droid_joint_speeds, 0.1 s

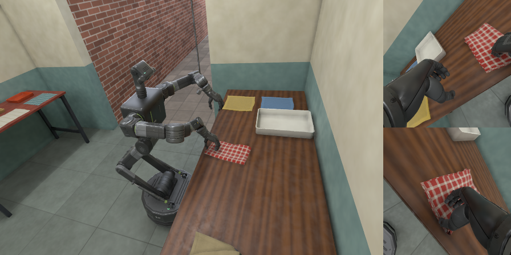R joints 102 13 -117 106 57 -65 85, 448 11 21, -8 -16 -98, 94 31 -13, 43, tips 15 18 124, 21 77 125, 4 76 125, -13 76 122, -28 78 109. L joints 92 61 -70 125 71 -89 56, 439 230 203, -8 4 -100, -99 9 8, 43, tips 15 -18 124, 21 -76 126, 4 -76 126, -13 -76 122, -28 -78 109. Torso joints 251. Base. Camera 783 -1023 986, -33 75 -58, 94 31 -13

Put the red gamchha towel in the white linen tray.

[0.00, 0.00, 0.00, 0.00, 0.00, 0.00, 0.00, 0.56, 0.000, 0.000, 0.000, -0.005, -0.002, 0.010, 0.000, 0.000, 0.000, 0.000, 0.000, 0.000, 0.000, 0.000, 0.000, 0.00, 0.00, 0.00, 0.00, 0.00, 0.00, 0.00, 0.55, 0.000, 0.000, 0.000, 0.000, 0.000, 0.000, 0.000, 0.000, 0.000, 0.000, 0.000, 0.000, 0.000, 0.000, 0.000, 0.000, -0.033, -0.005, 0.00]
